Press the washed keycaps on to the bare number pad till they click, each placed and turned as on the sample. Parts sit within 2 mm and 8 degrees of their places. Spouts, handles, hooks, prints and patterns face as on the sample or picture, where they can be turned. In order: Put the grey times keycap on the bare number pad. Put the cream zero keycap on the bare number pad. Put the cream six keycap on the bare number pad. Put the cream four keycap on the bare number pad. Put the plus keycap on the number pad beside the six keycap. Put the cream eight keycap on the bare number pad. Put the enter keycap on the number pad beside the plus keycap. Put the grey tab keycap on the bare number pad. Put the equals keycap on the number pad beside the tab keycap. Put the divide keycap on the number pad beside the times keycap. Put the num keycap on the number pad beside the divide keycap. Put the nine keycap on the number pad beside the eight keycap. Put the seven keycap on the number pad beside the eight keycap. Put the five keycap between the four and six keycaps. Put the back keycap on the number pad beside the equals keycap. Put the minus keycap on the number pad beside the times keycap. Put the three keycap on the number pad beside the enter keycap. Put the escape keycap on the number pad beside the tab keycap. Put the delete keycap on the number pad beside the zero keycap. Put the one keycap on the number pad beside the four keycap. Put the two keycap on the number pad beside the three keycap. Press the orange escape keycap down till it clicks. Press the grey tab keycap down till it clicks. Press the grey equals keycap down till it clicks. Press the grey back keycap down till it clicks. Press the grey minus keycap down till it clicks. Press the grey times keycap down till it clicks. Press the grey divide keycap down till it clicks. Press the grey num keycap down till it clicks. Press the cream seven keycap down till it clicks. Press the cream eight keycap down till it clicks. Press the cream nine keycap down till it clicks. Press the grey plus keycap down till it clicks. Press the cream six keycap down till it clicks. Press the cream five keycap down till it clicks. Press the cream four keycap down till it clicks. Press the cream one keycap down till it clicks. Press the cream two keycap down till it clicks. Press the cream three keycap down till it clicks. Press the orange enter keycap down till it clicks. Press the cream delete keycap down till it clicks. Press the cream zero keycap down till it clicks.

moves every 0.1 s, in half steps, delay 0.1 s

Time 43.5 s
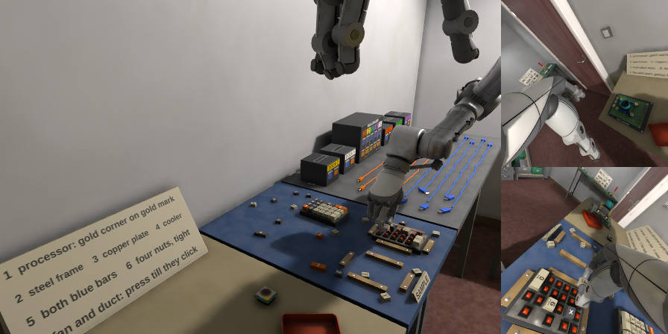C521 R586621448499600501430500428003t517537622i519565624m506548572r489544565e672554515 L531503322500600500595500532104t509510633i525388635m506387635r489387631e612468265

R539508482
R521504492498496500500
hold
hold
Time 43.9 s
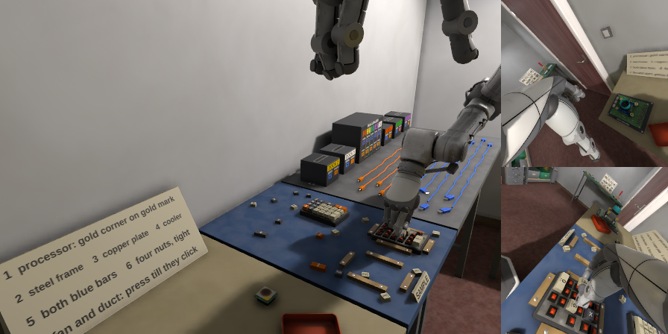C521 R593623444499600500433500425003t517537622i519565624m506548572r489544565e678554514 L530503322500600500595500532104t509510633i525388635m506387635r489387631e612468265

hold
hold
R502504502500504498500
R505510503502508498500
R505514503
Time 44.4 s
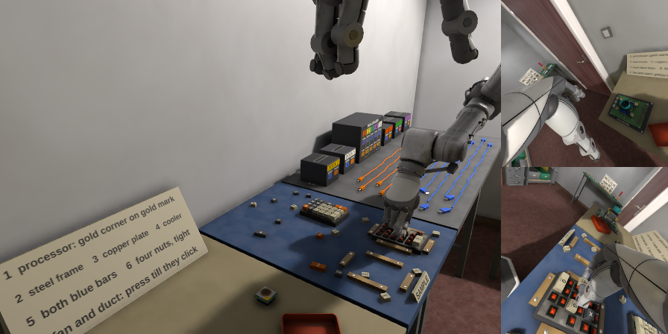C521 R593623445500600500433500426003t517537622i519565624m506548572r489544565e678553514 L530503322500600500595500532104t509510633i525388635m506387635r489387631e612468265

R502512502t500503500i500497499
R502508500t500501500i500499500
R502504498t500499500i500501500
hold
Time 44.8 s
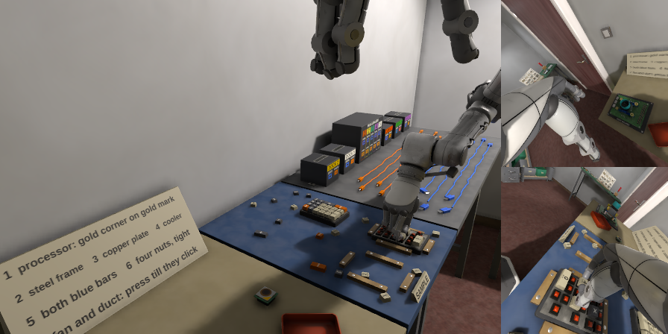C521 R593626445501600501431501428004t517537623i519565624m506548572r489544565e679555512 L531503322500600500595500532104t509510633i525388635m506387635r489387631e612468265

Rt500499499
Rt500499500i500501500
Rt500497500i500503500
Ri500503500
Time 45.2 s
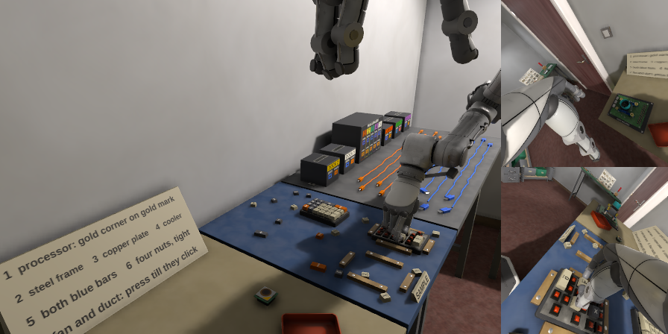C521 R593626445501600501431501428006t517535622i519566624m506548572r489544565e679556512 L530503322500600500595500532104t509510633i525388635m506387635r489387631e612468265

Ri500503500m500500501r500500501
Rt500498500
hold
Rt500498500
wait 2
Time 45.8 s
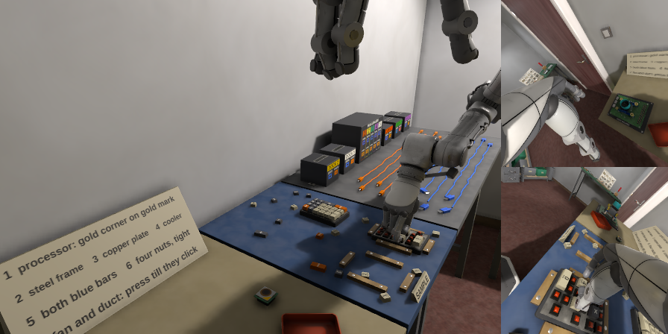C521 R593626445501600501431501428011t517532622i519570624m506548573r489544566e679555512 L530503322500600500595500532104t509510633i525388635m506387635r489387631e612468265

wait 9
Rt500500501
hold
hold
hold
hold
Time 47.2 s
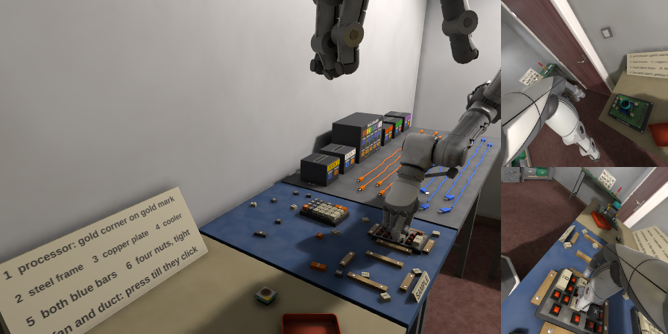C521 R593626445501600501431501428011t517532622i519570624m506548573r489544566e679555512 L530503322500600500595500532104t509510633i525388635m506387635r489387631e612468265

Rt500499500
hold
hold
hold
Rt500499500
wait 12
R502488500498502502500
R502478500
R492474502498498502500m500500502r500499501
R478478504500496502500i499499500m500499504r500499503
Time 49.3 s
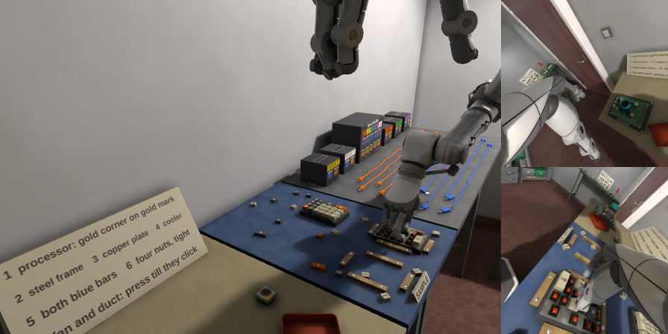C521 R593623445500600500430500428011t517531622i519570624m506548573r489544566e680555512 L530503322500600500595500532104t509510633i525388635m506387635r489387631e612468265

R453484510500494500500m500500505r500499504
R431488514500494500500m500500504
R410490521500492500500i500500499r500500502
R400492521500492500500m500500502
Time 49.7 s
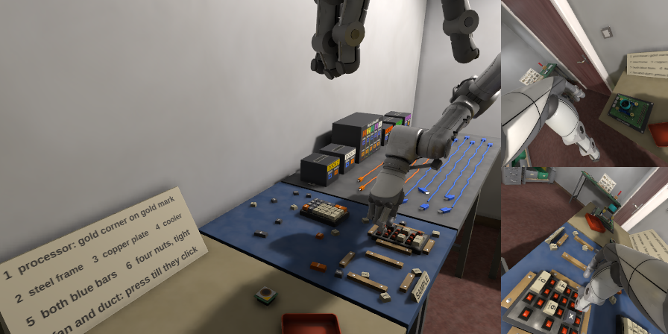C521 R582621447500600500433500425011t517531622i518570624m507547579r489543570e669552517 L530503322500600500595500532104t509510633i525388635m506387635r489387631e612468265

R394492522500492500500r500500501e389484517
R396494522500492500500
R396496522500492502500
R396496522500494502500
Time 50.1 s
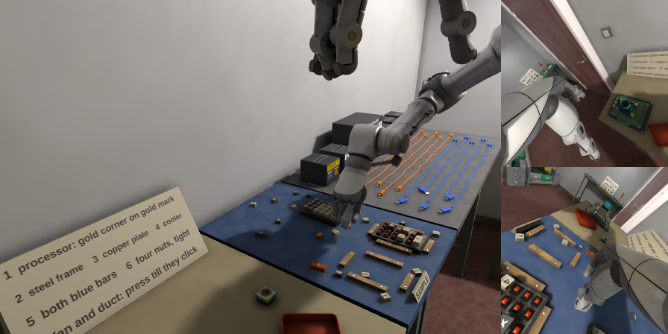C521 R560620452500600500438500421011t517531622i518570623m507547580r489543571e647548521 L530503322500600500595500532104t509510633i525388635m506387635r489387631e612468265

R397496524500494502500
R395496524500492502500
R394496522500492500500e409496474
R396496522500492500500
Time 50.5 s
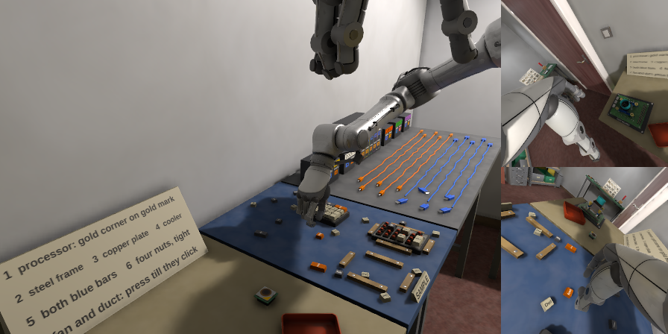C521 R537620457500600500443500418011t517531622i518570623m507547580r489543571e627544520 L530503322500600500595500532104t509510633i525388635m506387635r489387631e612468265

R398496521500492502500
R398496521500494502500
R406498520500494502500
R420500517502492502500
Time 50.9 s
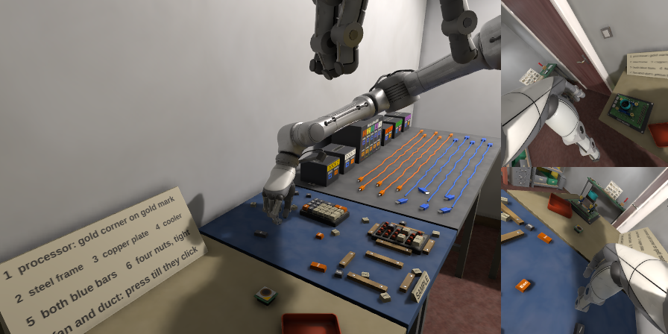C521 R516620462500600499447499415011t517531622i518570623m507547580r489543571e609545512 L530503322500600500595500532104t509510633i525388635m506387635r489387631e612468265

R443498512502494502500
R462496506500496500500
R484498503
hold
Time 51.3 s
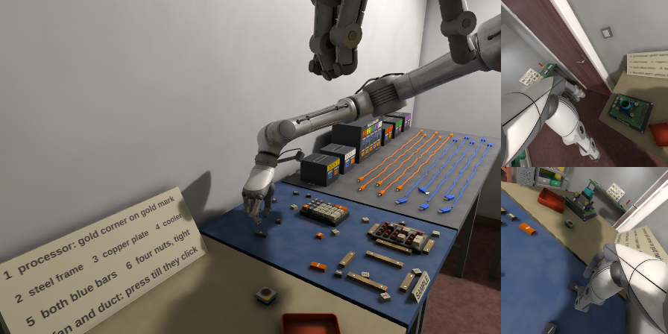C521 R504620464500600499451499413011t517531622i518570623m507547580r489543571e598546504 L530503322500600500595500532104t509510633i525388635m506387635r489387631e612468265

R504498499502500502500
hold
hold
hold
